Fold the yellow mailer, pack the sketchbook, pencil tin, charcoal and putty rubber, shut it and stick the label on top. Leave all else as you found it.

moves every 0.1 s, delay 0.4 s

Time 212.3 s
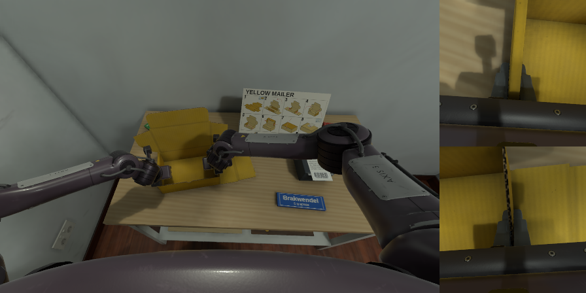C554 R497678352493591541598500518002e566579306 L439677338492591541598500519009e386582269 E500554

R504456497498500501483e512479505
R507464498496499500500e512483503
R512473500493499499500e511485502
R520486501488498499500e509488501
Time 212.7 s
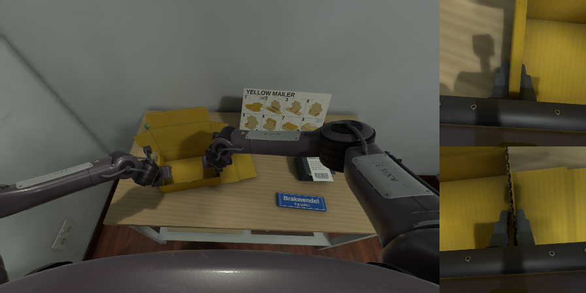C554 R497674351495591541599498517009e569576306 L440677337494591541598499518009e386581268 E500554

R526497502484497498500
R529502502482496498500
R530503502482496498500
R531503502483497498500
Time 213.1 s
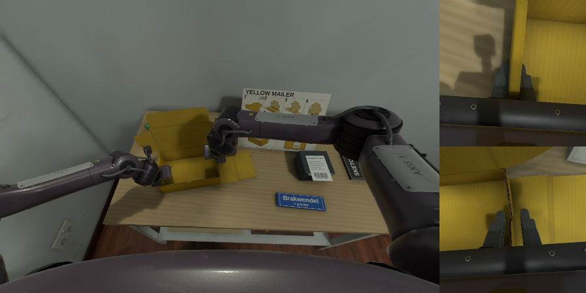C554 R500655350493593536598500518015e574568308 L440677337493591541598499519009e386582268 E500554

R533505502484497498500e493493504
R536509504490498498500e498486504
R539512507496499499500e509488500
R540517508e514500496
